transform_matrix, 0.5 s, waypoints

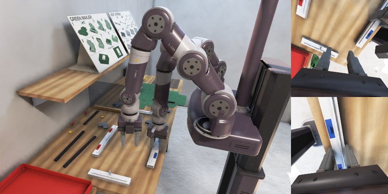R 280 52 26, 0 0 -100, 100 0 0, 31. L 370 198 144, 0 0 -100, -95 -30 0, 45. Base. Camera 158 821 681, 22 -87 -44, -97 -26 4
right matrix: -0.002 1.000 0.004 0.280 1.000 0.002 0.002 0.052 0.002 0.004 -1.000 0.026; gripper: 0.031
left matrix: 0.302 -0.953 0.000 0.370 -0.953 -0.302 -0.003 0.198 0.003 0.001 -1.000 0.144; gripper: 0.045
base: 0.000 0.000 0.000

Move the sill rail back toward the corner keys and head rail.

right matrix: -0.002 1.000 0.004 0.279 1.000 0.002 0.002 0.052 0.002 0.004 -1.000 0.015; gripper: 0.021
left matrix: 0.303 -0.953 0.000 0.370 -0.953 -0.303 -0.003 0.198 0.003 0.001 -1.000 0.144
